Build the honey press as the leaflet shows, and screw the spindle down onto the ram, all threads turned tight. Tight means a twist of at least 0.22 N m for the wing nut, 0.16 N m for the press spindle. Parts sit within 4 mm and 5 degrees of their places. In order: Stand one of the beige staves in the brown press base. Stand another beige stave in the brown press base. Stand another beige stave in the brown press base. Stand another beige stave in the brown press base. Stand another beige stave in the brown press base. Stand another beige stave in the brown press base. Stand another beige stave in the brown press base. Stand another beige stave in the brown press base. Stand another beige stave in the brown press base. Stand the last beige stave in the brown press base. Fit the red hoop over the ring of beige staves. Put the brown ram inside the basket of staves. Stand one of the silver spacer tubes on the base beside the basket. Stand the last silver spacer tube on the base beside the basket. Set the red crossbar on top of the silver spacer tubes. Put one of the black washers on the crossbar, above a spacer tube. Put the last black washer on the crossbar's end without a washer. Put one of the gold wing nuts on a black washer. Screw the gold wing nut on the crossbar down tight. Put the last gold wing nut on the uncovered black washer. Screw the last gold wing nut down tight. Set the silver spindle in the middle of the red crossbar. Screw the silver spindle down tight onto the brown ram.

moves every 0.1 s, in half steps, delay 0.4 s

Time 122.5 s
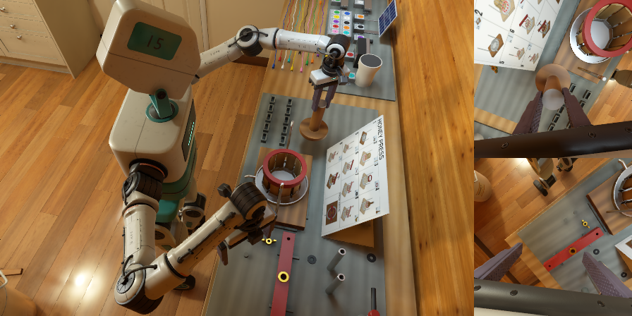C554 R508718336500600500584500554128e450682300 L579722473500600500407500464041e512669502

L441472419
L433476423
L430482428
L432490435
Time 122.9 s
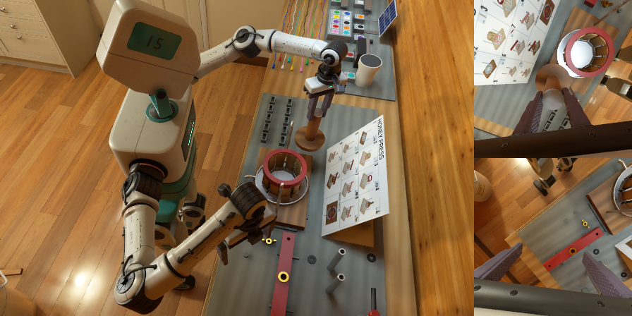C554 R508718336500600500584500554128e450682300 L570713453500600500407500464041e509664494

L439500446e481478490
L458510467e487486499
L478520486
L493524495
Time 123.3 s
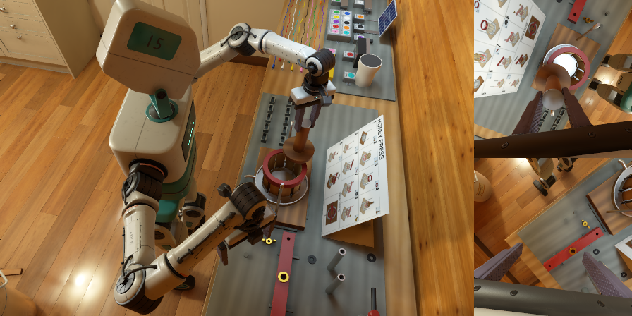C554 R508718336500600500584500554128e450682300 L556708436500600500407500464041e506659489

L498522500
L500510500
hold
hold
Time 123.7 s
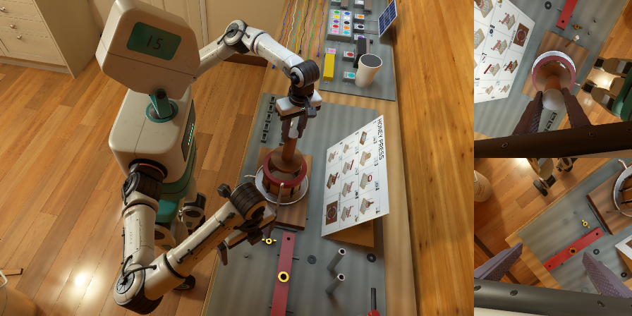C554 R508718336500600500584500554128e450682300 L546711427500600500407500464041e504656488

hold
L500508500
L500522498
L500542498
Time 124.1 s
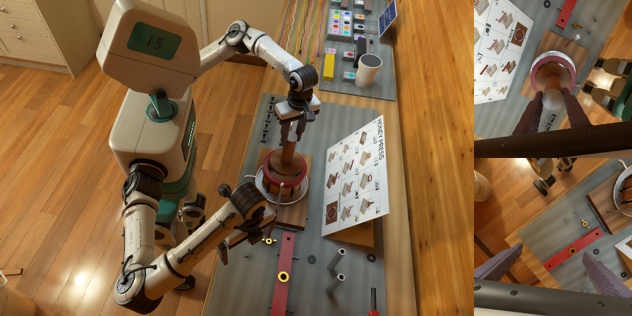C554 R508718336500600500584500554128e450682300 L546714427500600500407500464041e504657489

L500560500
L498570500
L498572500
L500572500
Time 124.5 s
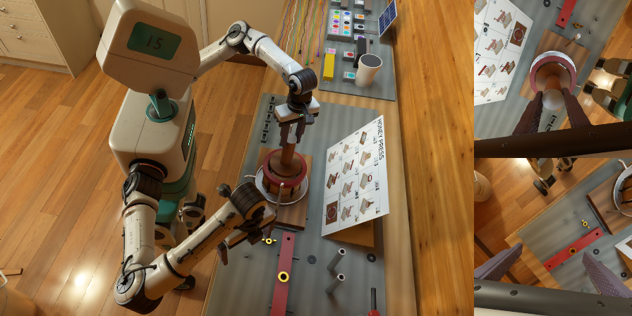C554 R508718336500600500584500554128e450682300 L546718427500600500407500464041e505657489

L500572500e512520499
L498558500
L498544500502500500521
L500530500
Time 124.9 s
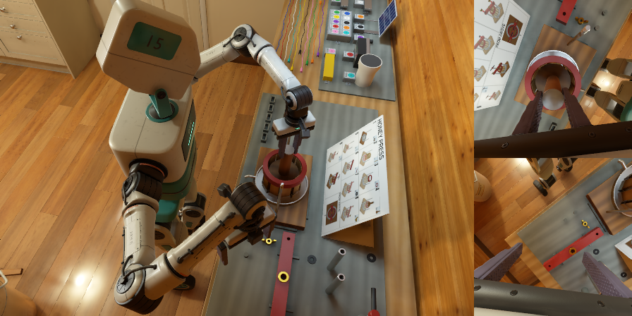C554 R508718336500600500584500554128e450682300 L546734427500600500407500464041e508662492

L498520498
L500508500
L500502500
hold
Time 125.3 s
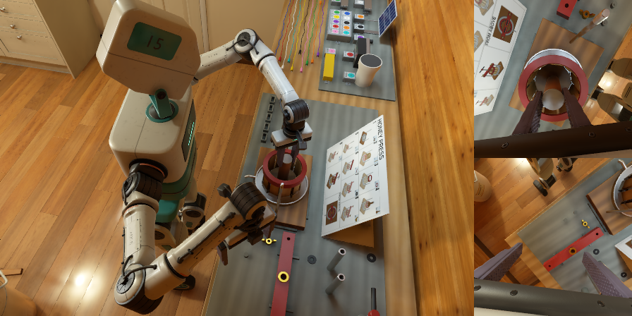C554 R508718336500600500584500554128e450682300 L546746427500600501407500464041e511666492

hold
hold
hold
hold
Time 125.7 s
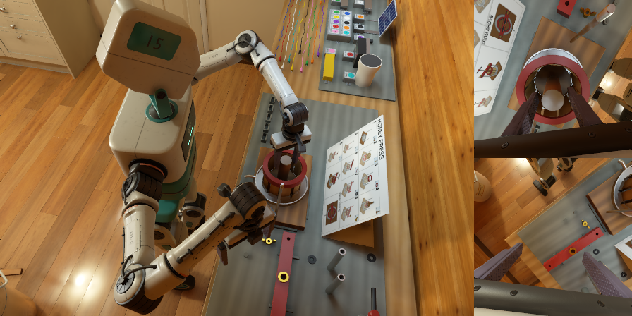C554 R508718336500600500584500554128e450682300 L546748427500600501407500464062e511667492

R508502498500498498500
R520504498501498494500
R534506494500496490500
R547508489499494486500
R560508486496492480500e502496502
R574508481495490477500e502496502
R586506474491488471500e504500501
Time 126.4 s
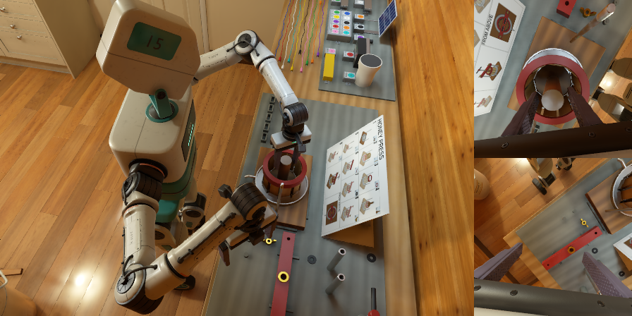C554 R510718336502600500583498555128e451682300 L546748427500600501407500464062e511667492

R597506466487484468500e509502502
R606502460480480466500e511504502
R612496452475476463500e511504502
R619486444469474462500e511504502
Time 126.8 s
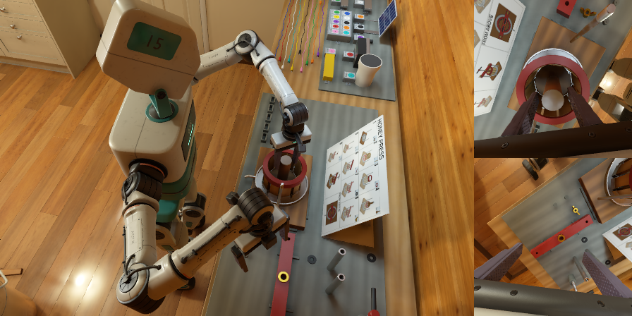C554 R523720333516599498579488560128e452682300 L546748427500600501407500464062e511667492

R620478440460470460500e511504502
R621470438452464460500e511506502
R618462440444460461500e513508501
R611454446434458464500e513508501
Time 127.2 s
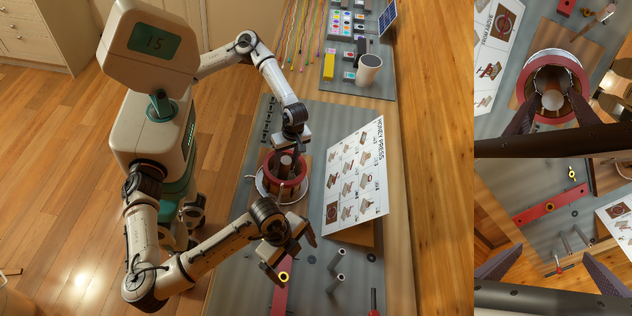C554 R543721326537592491567480571128e454682301 L546748427500600501407500464062e511667492

R603448458427454467500e515508503
R595446474420450471500e515510503
R587450493412448475500e515510503
R575460514405446479500e515510503
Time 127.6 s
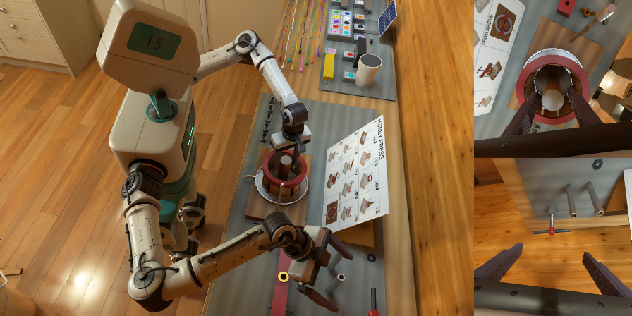C554 R573714311569569477538494592128e457683301 L546748427500600501407500464062e511667492

R562474537399444482500e515512503
R549492554398442484500e515514503
R537506565399442488500
R524514568401442490500
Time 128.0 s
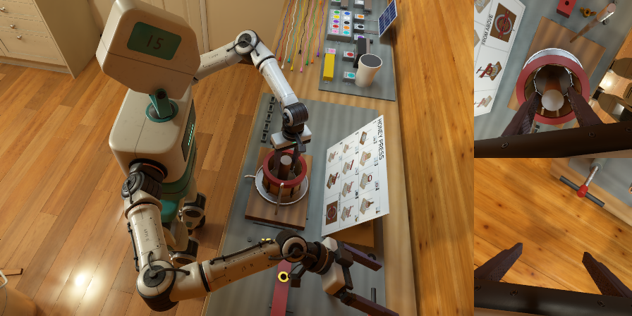C554 R594703305590536475506546589128e461685302 L546748427500600501407500464062e511667492

R515514566405444489500
R507514556409448490500
R498514544414450491500
R491518531420452491500
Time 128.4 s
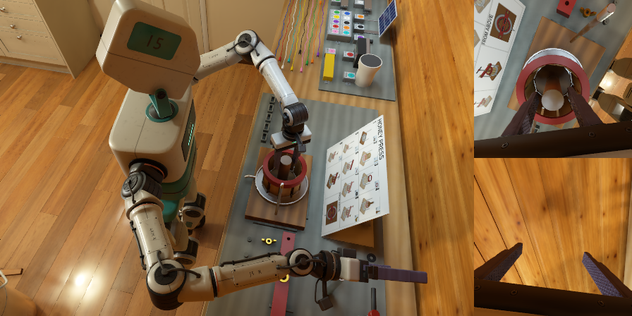C554 R605701314599515496488591539128e465686303 L546748427500600501407500464062e511667492

R484528518423454497500
R477538507426456500500
R470544496431458503500
R464550486438462506500
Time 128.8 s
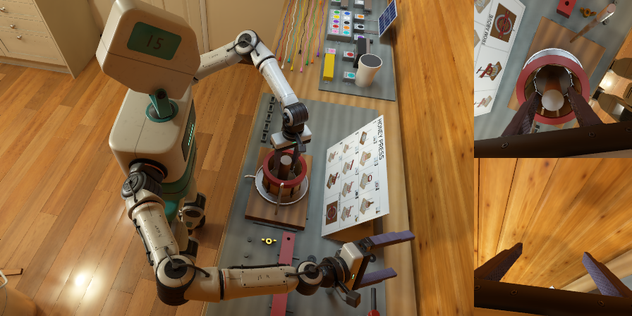C554 R607704328594516530499590456128e469685306 L546748427500600501407500464062e511667492

R462548476443464509500
R458546469447468512500
R458540467454470515500
R457536463460474515500
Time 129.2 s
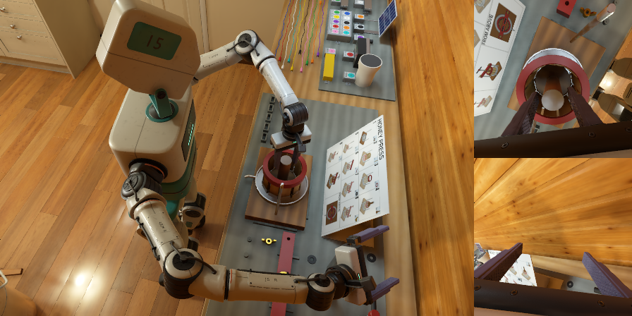C554 R602712330581538545522552417128e473683309 L546748427500600501407500464062e511667492

R459530464466478514500
R461524466473480514500
R464518469476484514500e510502506
R471514474482488510500
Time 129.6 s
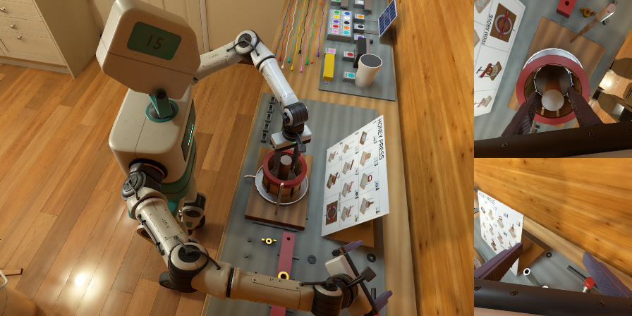C554 R594721324567559544540521411128e476681312 L546748427500600501407500464062e511667492

R477510479488492509500
R485508487491494506500
R493504495495496503500
R498500498
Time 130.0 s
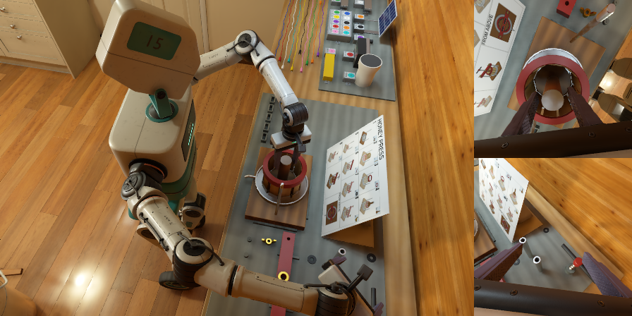C554 R584728316552577537555503416128e478680314 L546748427500600501407500464062e511667492

hold
hold
R501492506 L500486500
R502486518500500500460 L500472500
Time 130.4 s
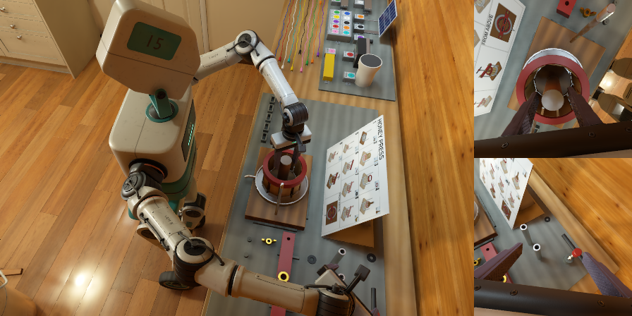C554 R581730312546582534559500419128e479680314 L546748427500600501407500464062e511667492

R501500541500500500460e487502489 L498454502
R503522559500500500460e483514481 L496446511
R505546558e488522482 L488454536
R507558548 L480470566
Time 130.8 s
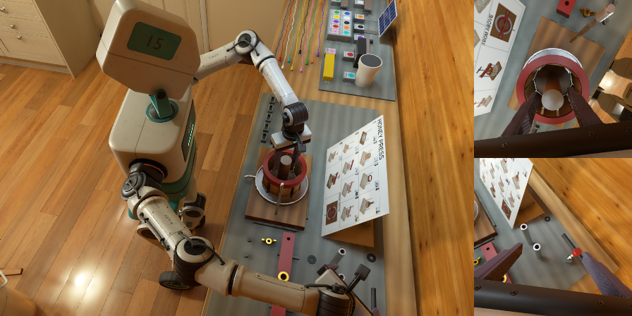C554 R581729313546582534559500419128e479679314 L546747427500600501407500464062e511667492

R504554528502500500460 L473476588
R501542512502500500460 L469476597
R498532502500500500477 L468476602e461488597
R500524498500500500500 L468476602500500502500e454492595
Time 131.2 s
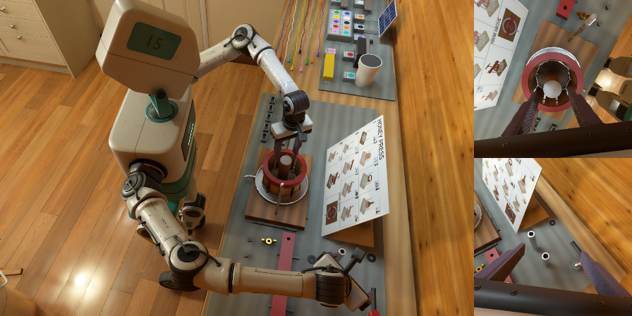C554 R581733323546582533559500419106e476681311 L545737431500600501407501464062e508662496

R500512498 L468478602e453502591
R500502500 L468478604e451510589
L468480604e446516586
L470480603e442522581
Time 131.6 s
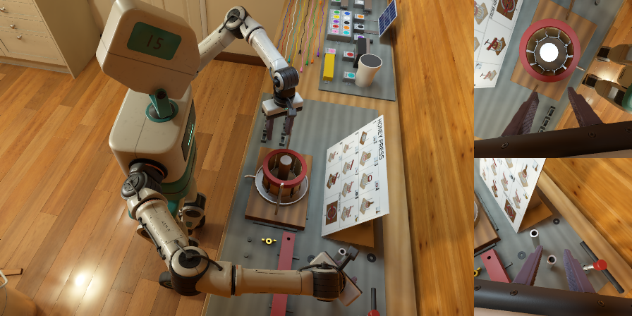C554 R582743327546582534559500419044e476685310 L538731451501600500407501464062e501659517

L470480603e442530577
L468482604e440536571
L469482606e441542565
L471482605e442548560
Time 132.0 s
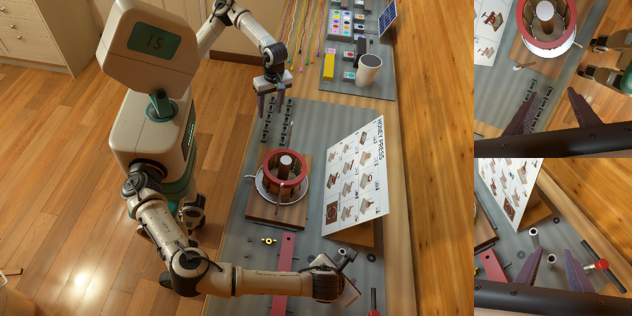C554 R582745327546582534559500419044e476686310 L531726474500600500407500464062e489661537

L471482605e443552554
L470484603e449554544
L473486598e453554537
L475488588e459540526
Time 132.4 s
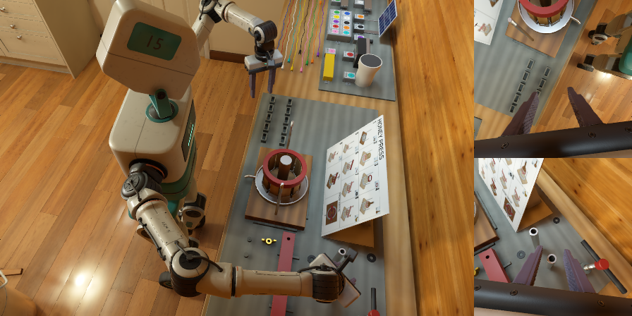C554 R582745327546582534559500419044e476686310 L524722497500600500407500464062e476669553

L482494564e465520516
L490498539e475504508
L496498519e486498503
L499498506500500500500e494500501
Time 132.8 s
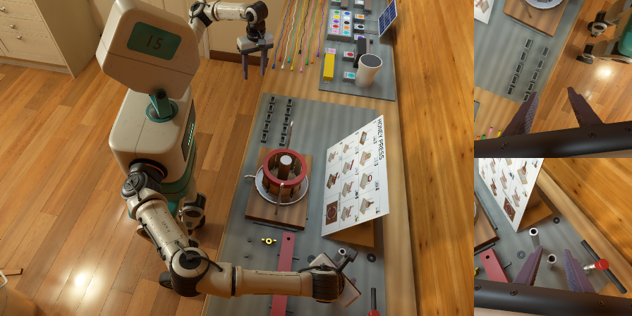C554 R582745327546582534559500419044e476686310 L517718519501600499407500464062e464681564

Le498500500
hold
R500502500 L500500500
R500510500
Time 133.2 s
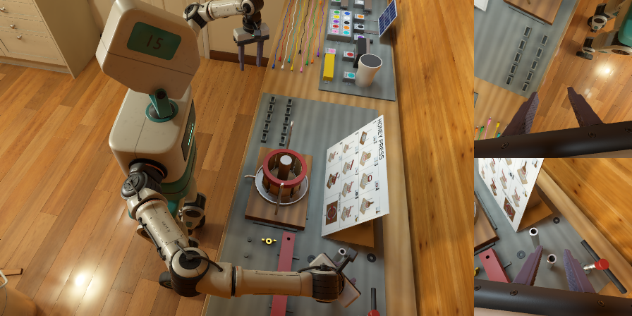C554 R582745327546582534559500419044e476686310 L514718529500600500407500464062e458684566

R498522498
R498534498
R500540498
R500538500
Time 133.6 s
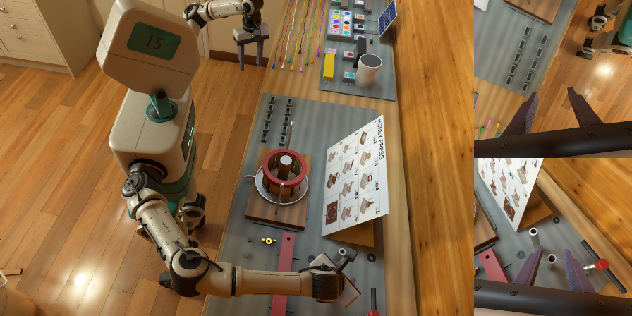C554 R582745327546582534559500419044e476686310 L514718529500600500407500464062e458684566

R500532500
R500526500
R500522500
R500512500
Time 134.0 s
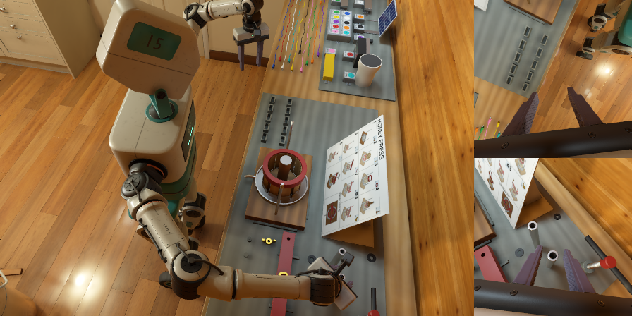C554 R582753327546582534559500419044e476688309 L514718529500600500407500464062e458684566

hold
hold
R500500500500500500460
R500500500500500500460
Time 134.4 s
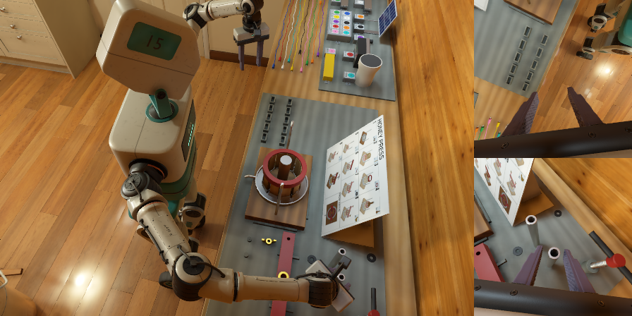C554 R582758327546582534559500419044e476691309 L514718529500600500407500464062e458684566

R500500500500500500460
hold
hold
R500500500500500500475
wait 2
R500494500
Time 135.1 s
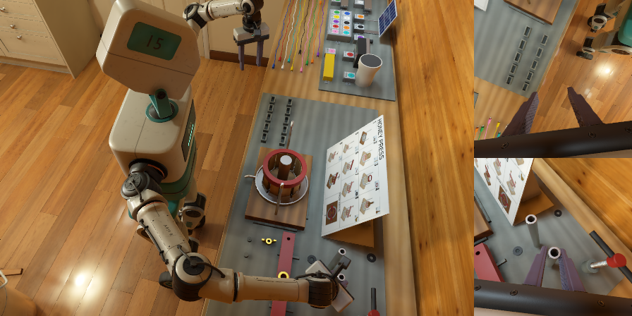C554 R582758327546582534559500419021e476691309 L514718529500600500407500464062e458684566

R500482500
R500460500
R500436500e497470505
R495422507
R489424523500496500500
R478428540500492500500
